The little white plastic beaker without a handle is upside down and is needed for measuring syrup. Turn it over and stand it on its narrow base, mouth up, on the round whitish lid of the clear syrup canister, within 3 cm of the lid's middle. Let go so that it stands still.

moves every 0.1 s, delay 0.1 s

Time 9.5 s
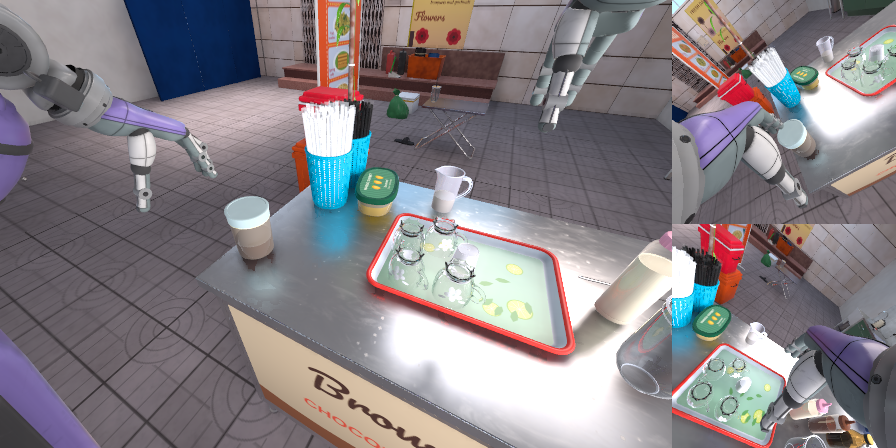C538 R566520333500600500548500588096t515488623i521606624m504606625r487607622e590498250 L442551340500600500453500412096t515512623i521394624m504394625r487393622e393553279

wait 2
Ri501500500r500489501
Ri502500500m501500500r500458494
Ri502500500m502500500r502437467
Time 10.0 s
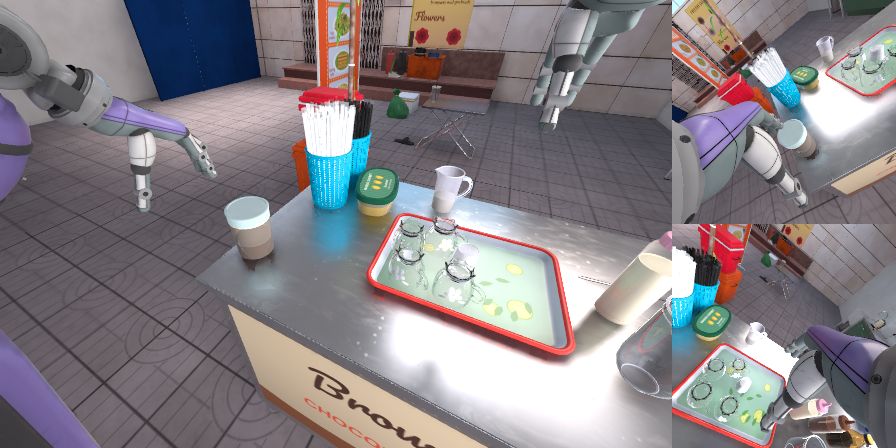C538 R566520333500600500547500588096t515488623i521606624m504606625r487604622e590498250 L442551340500600500453500412096t515512623i521394624m504394625r487393622e393553279

Rm502500500r503450448
Rr502478458
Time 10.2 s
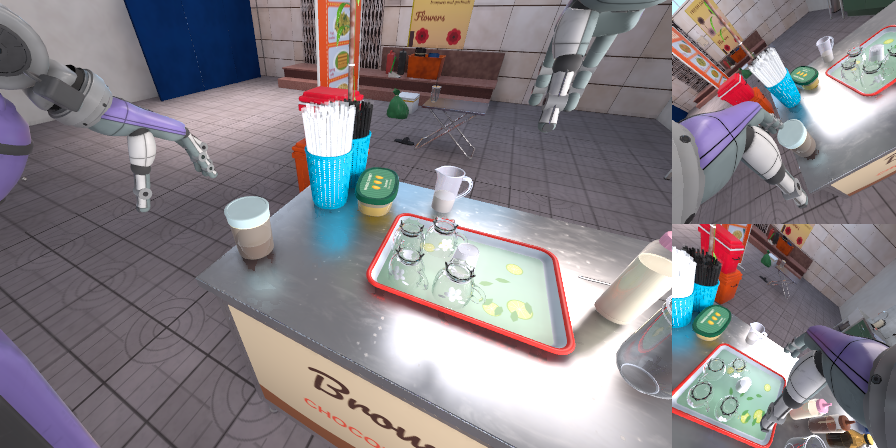C538 R566520333500600500547500588096t515488623i523605624m505606625r488562613e590498250 L442551340500600500453500412096t515512623i521394624m504394625r487393622e393553279

Rr501496480
Rr500499493
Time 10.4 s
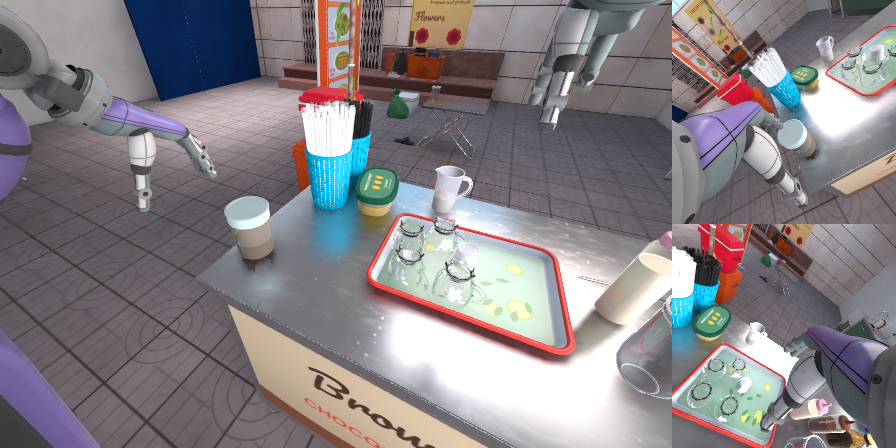C538 R566520333500600500547500588096t515488623i523606624m506606625r490540575e590498250 L442551340500600500453500412096t515512623i521394624m504394625r487393622e393553279

Rr500500495 L500500500
R500500500r500501496
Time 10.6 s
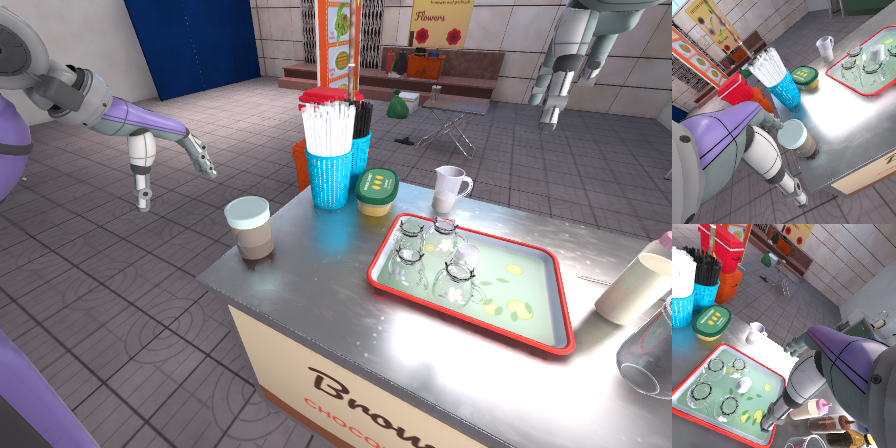C538 R566520333500600500547500588096t515488623i523606624m506606625r490539570e590498250 L442551340500600500453500412096t515512623i521394624m504394625r487393622e393553279

Li501500500r500511501
Li502500500m501500500r500542494
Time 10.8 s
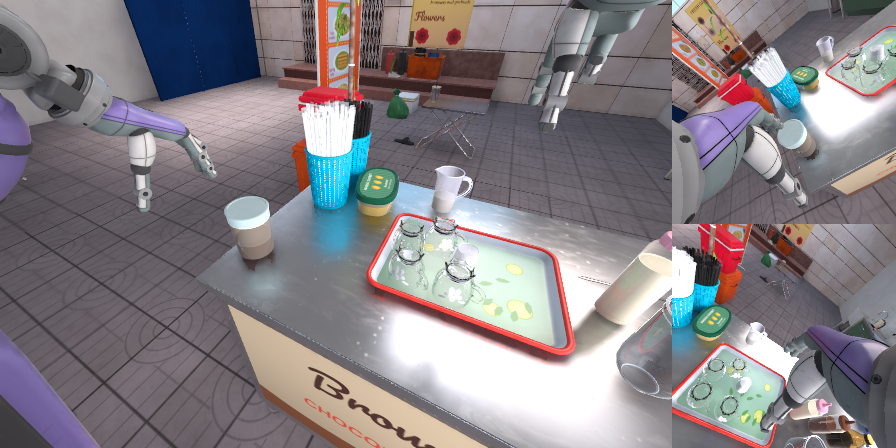C538 R566520333500600500547500588096t515488623i523606624m506606625r490540567e590498250 L442551340500600500453500412096t515512623i521394624m504394625r487393622e393553279

Li502500500m502500500r502563467
Lm502500500r503550448
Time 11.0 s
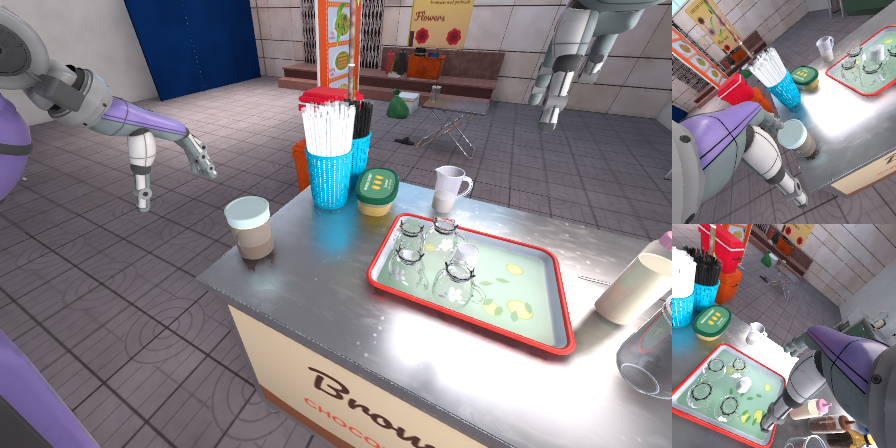C538 R566520333500600500547500588096t515488623i523606624m506606625r490540566e590498250 L442551340500600500453500412096t515512623i522395624m504394625r487410622e393553279

Lr503523456
Lr501504479
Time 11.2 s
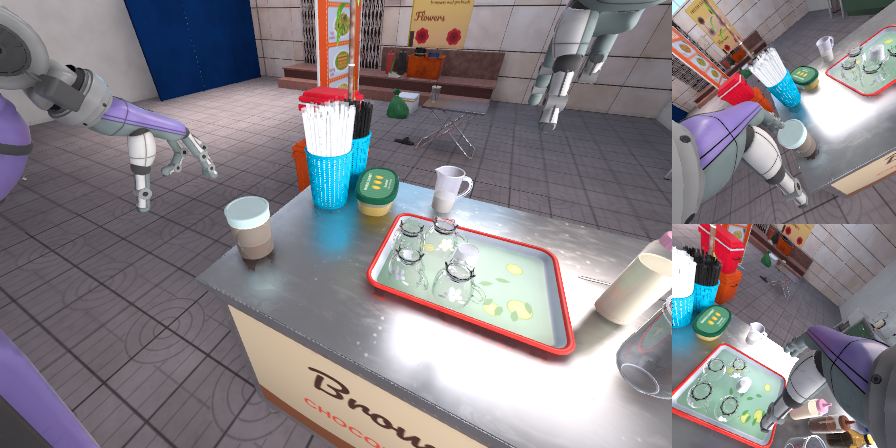C538 R566520333500600500547500588096t515488623i523606624m506606625r490540566e590498250 L442551340500600500453500412096t515512623i523394624m506394625r489457590e393553279

Lr500500492
Ri500498501
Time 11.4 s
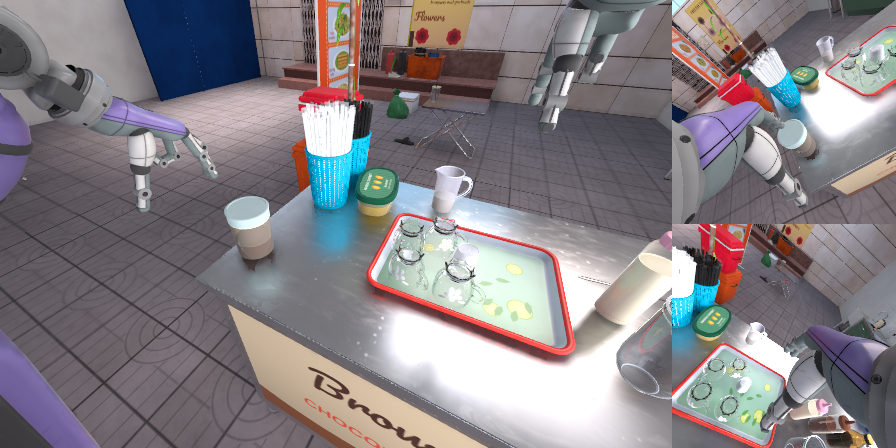C538 R566520333500600500547500588096t515488623i523606624m506606625r490540566e590498250 L442551340500600500453500412096t515512623i523394624m506394625r490461570e393553279

R500501501500502500500t500506501i500491501m500494500
R501502502500504500500t500511501i500486501m500488500
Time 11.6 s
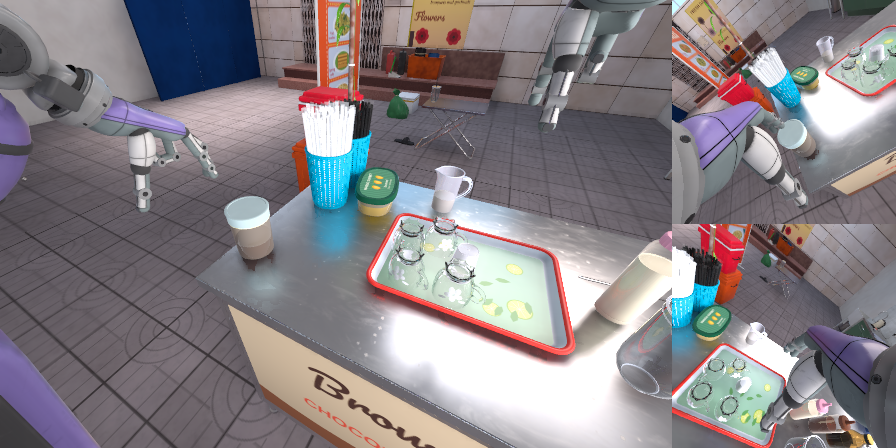C538 R566520333500600500547500588096t515488623i523605624m506606625r490540566e590498250 L442551340500600500453500412096t515512623i523394624m506394625r490460567e393553279

R502504505500508500500t500511501i501488500m500488500
R503507508500512500500t500511500i501497500m500489500
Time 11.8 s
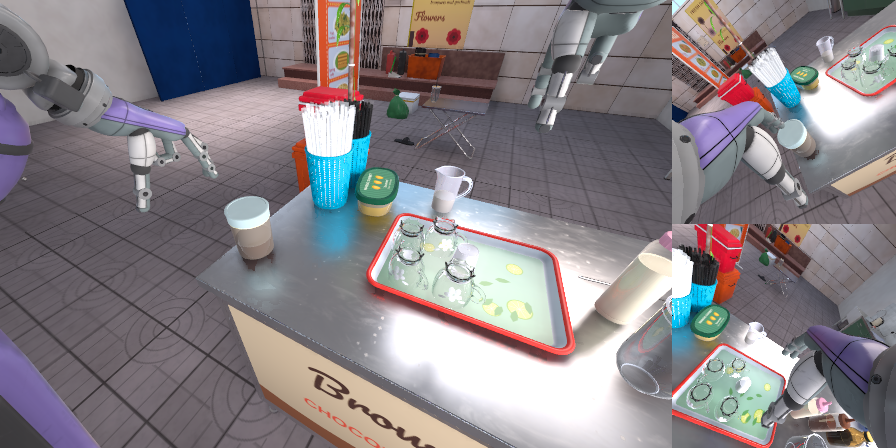C538 R566521333500600500550500587089t515494624i523596626m506600625r490540566e590498250 L442551340500600500453500412096t515512623i523394624m506394625r490460567e393553279

R504512511500514500500t500506500i500497500m500495500
R505518514500514500500t500501500i500499500m501500500
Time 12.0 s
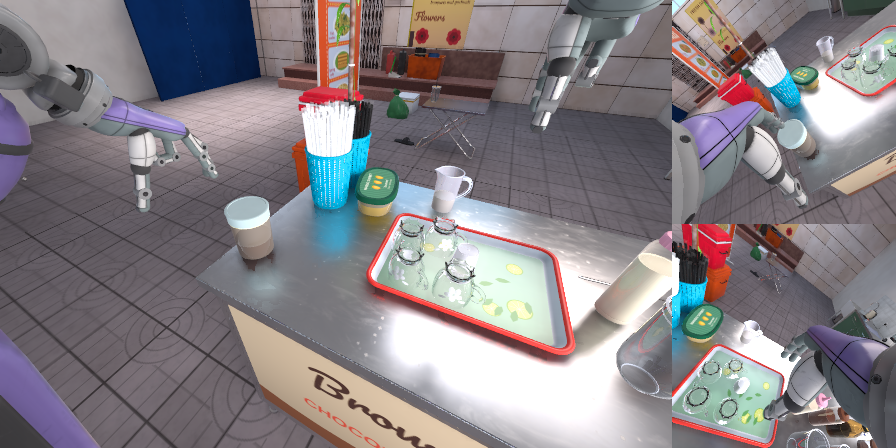C538 R567522335500600500557500582076t515501624i524591626m506593625r490540566e588498252 L442551340500600500453500412096t515512623i523394624m506394625r490460567e393553279

R506524517500515499500t500505501i500495500m500498500r500500499
R507531518500515499500t500502500i500499500r500500499
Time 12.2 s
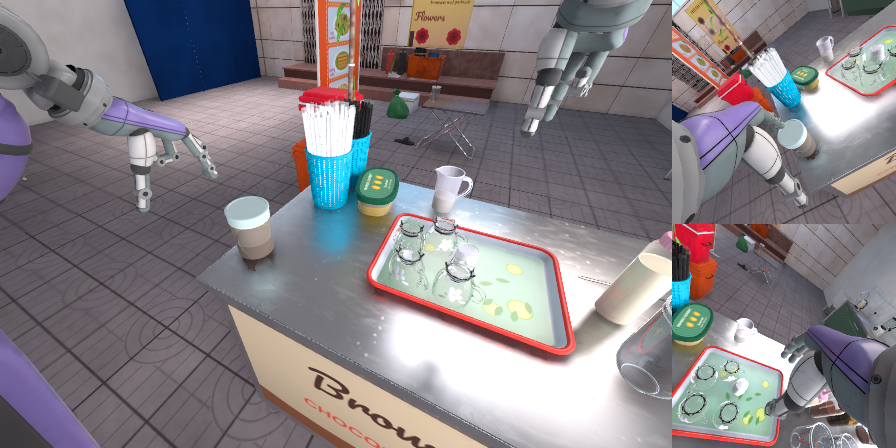C538 R568526338499600500565501576072t515503624i524590626m506591625r490540566e585499254 L442551340500600500453500412096t515512623i523394624m506394625r490460567e393553279

R507537518500515500500t500504500m500498500
R507541517501515500500t500507500i500498500m500497500r500500497
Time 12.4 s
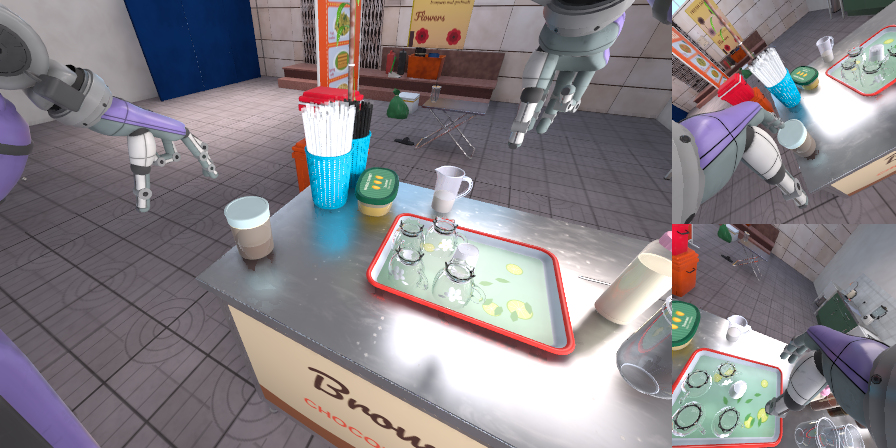C538 R569532341500600500573500568068t515506625i524588626m506590625r490540566e582502258 L442551340500600500453500412096t515512623i523394624m506394625r490460567e393553279

R506545516501515500500t500499500i500501500m500499500r500500501
R505548515500515499500i500501500
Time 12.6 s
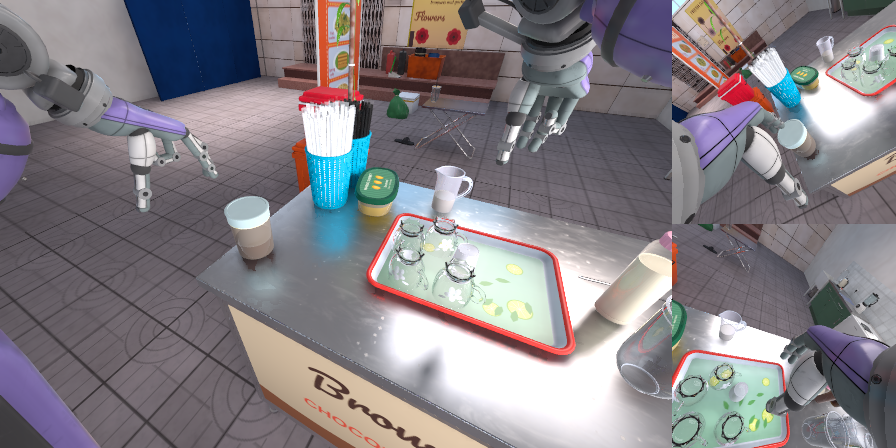C538 R571538344500600499578501562067t515507625i524589626m506589625r490540565e580506261 L442551340500600500453500412096t515512623i523394624m506394625r490460567e393553279

R504552513500515500500i500501500m500501500r500500502
R504554511500515500500
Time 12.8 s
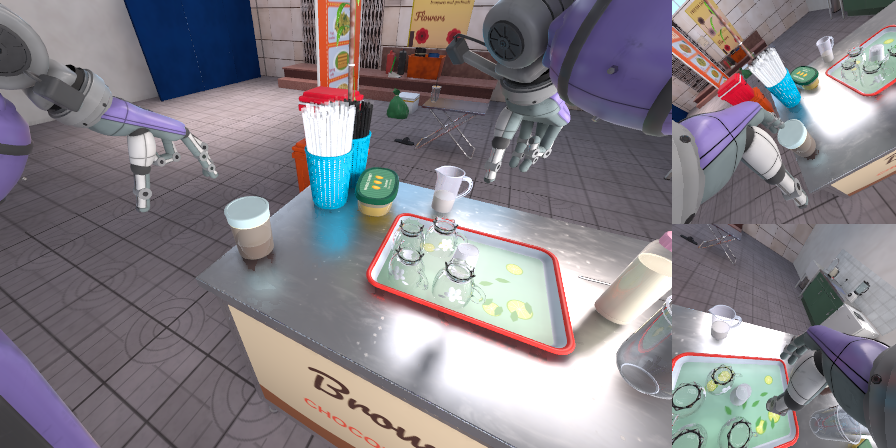C538 R572550348500600500586500551066t515507625i524589626m506588625r490540566e576511264 L442551340500600500453500412096t515512623i523394624m506394625r490460567e393553279

R504554509501515500500
R502550507501515499500
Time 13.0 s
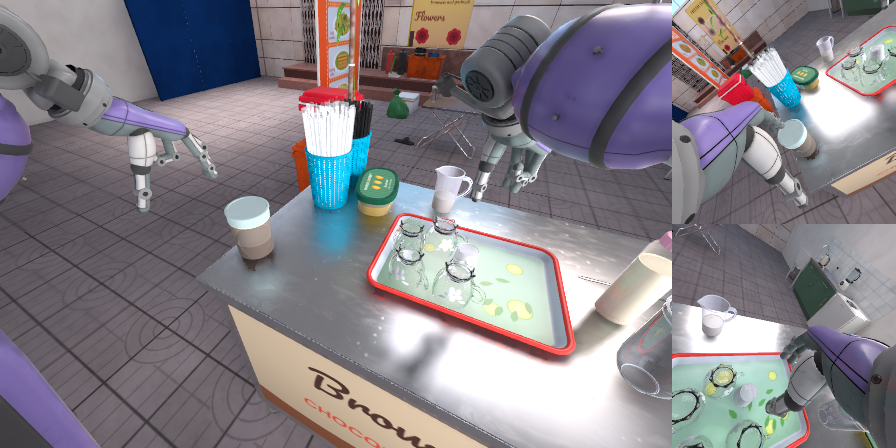C538 R573558350499600500590501544068t515506625i524589626m506588625r490540566e572517268 L442551340500600500453500412096t515512623i523394624m506394625r490460567e393553279

R501545504500514499500
R500536503500511499500
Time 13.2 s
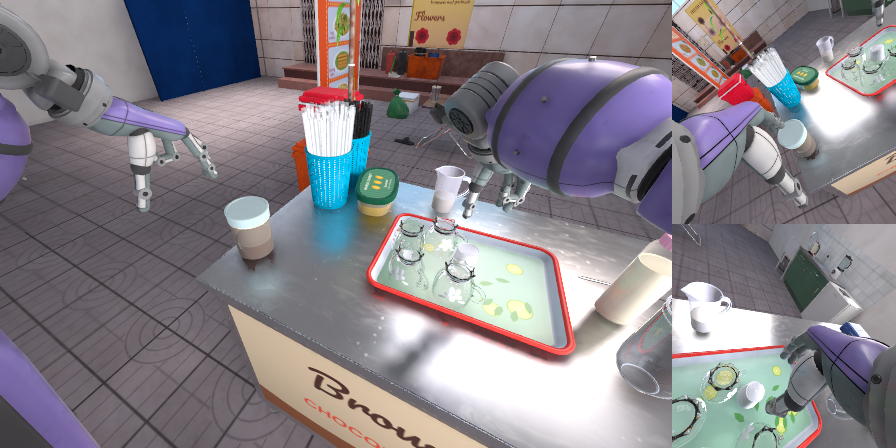C538 R573572352500600500595500531068t515505625i524589626m506589625r490540566e568523270 L442551340500600500453500412096t515512623i523394624m506394625r490460567e393553279

R500526501500507500500
R500517500e494515501
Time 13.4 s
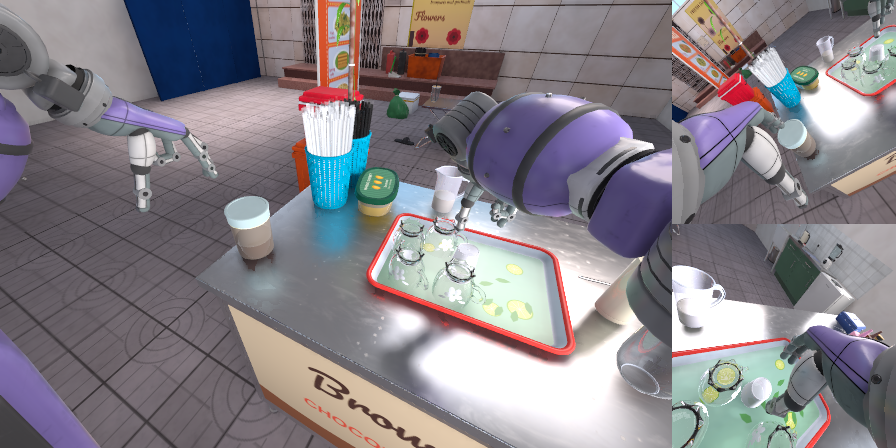C538 R574580352500600500597500523068t515505625i524589626m506589625r490540566e563528272 L442551340500600500453500412096t515512623i523394624m506394625r490460567e393553279

R501509500
hold
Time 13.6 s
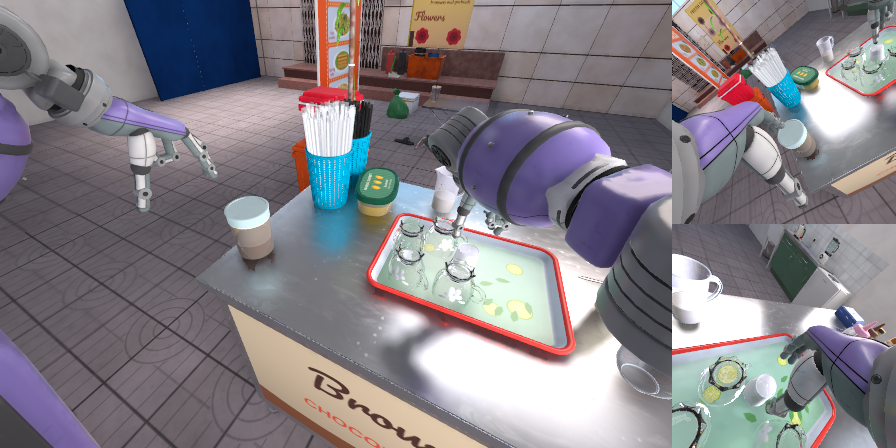C538 R573584353500600500598500520068t515505625i524589626m506589625r490540566e561531273 L442551340500600500453500412096t515512623i523394624m506394625r490460567e393553279

hold
R500501500m500499500
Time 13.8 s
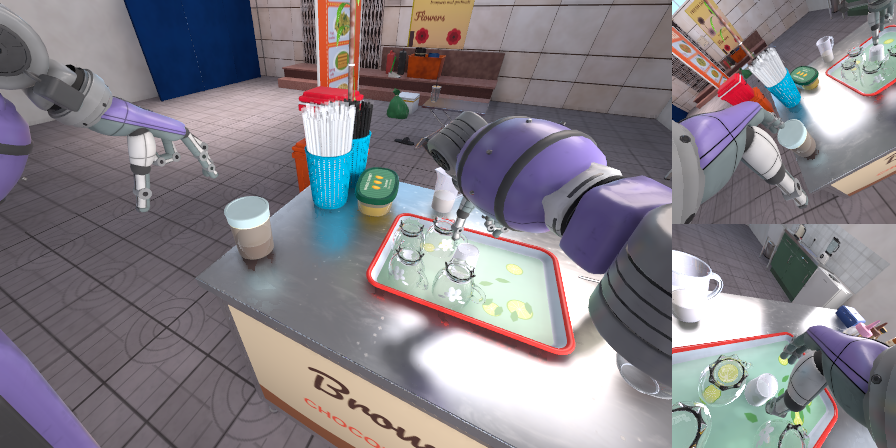C538 R574585353500600500598500520068t515505625i524589626m506589625r490540566e561532273 L442551340500600500453500412096t515512623i523394624m506394625r490460567e393553279

R500506501t500504500i500496500m500495500
R500513502
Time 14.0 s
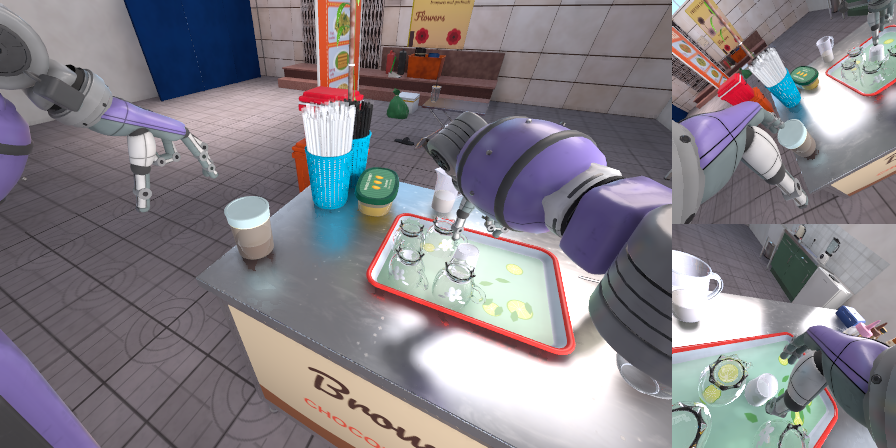C538 R574585353500600500598500520068t515505625i524589626m506588625r490540566e561532273 L442551340500600500453500412096t515512623i523394624m506394625r490460567e393553279

R500523502501500500500t500504500i500496500m500495500
R500530502t500504500i500496500m500495500
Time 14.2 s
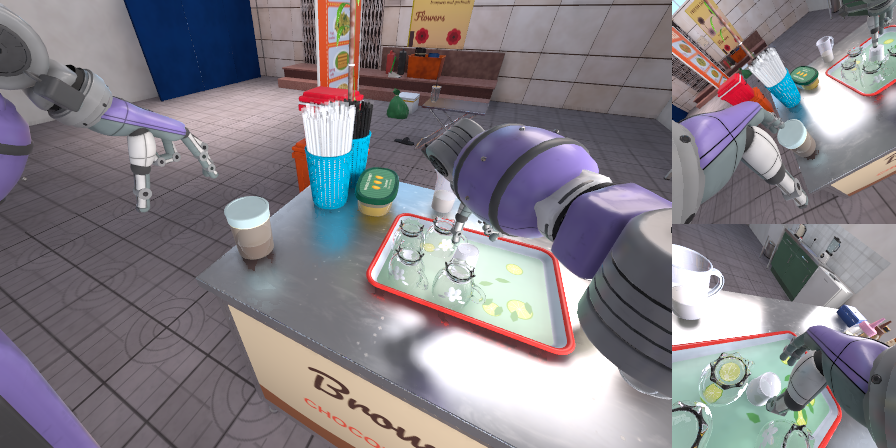C538 R574589353500600500598500520061t515508625i524585626m506584625r490540566e559534273 L442551340500600500453500412096t515512623i523394624m506394625r490460567e393553279

R500528502t500504500i500496500m500495500
R500521502t500504500i500495500m500495500
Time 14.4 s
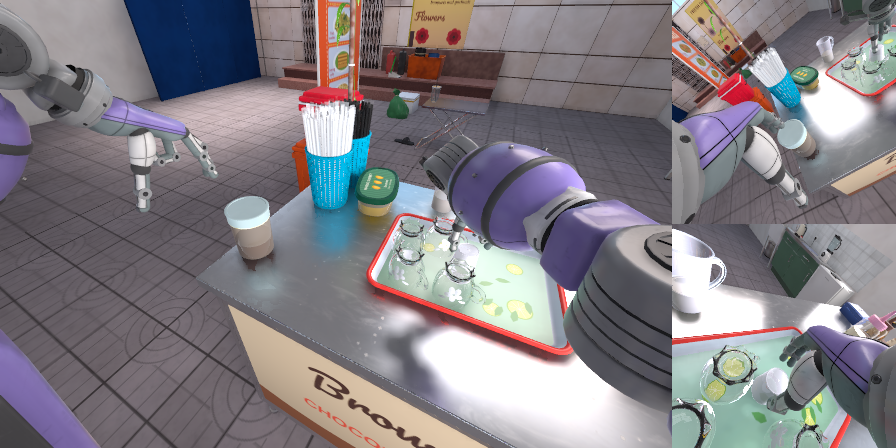C538 R574595353500600500598500520057t515510625i524583626m506581625r490540566e558537273 L442551340500600500453500412096t515512623i523394624m506394625r490460567e393553279

R500511501t500504500i500495500m500495500
Rt500504500i500495500m500495500
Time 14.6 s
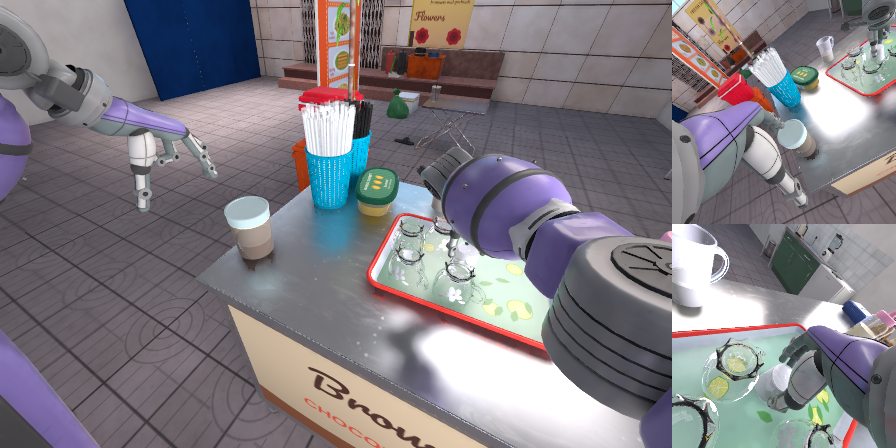C538 R574599354500600500598500520051t515513625i524580626m506578625r490540566e555540273 L442551340500600500453500412096t515512623i523394624m506394625r490460567e393553279

Rt500504500i500495500m500495500
Rt500504500i500494500m500495500
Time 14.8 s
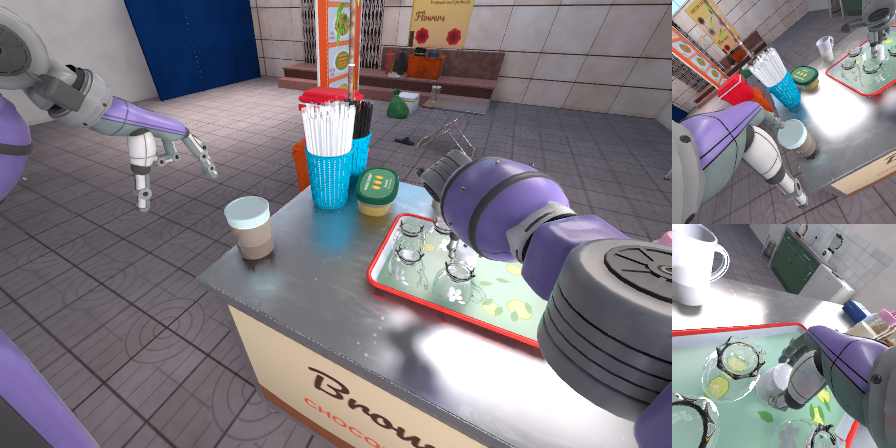C538 R574599354500600500598500520046t515515625i524577626m506575625r490540566e555540273 L442551340500600500453500412096t515512623i523394624m506394625r490460567e393553279

Rt500504500i500494500m500495500
Rt500499500i500494500m500500499
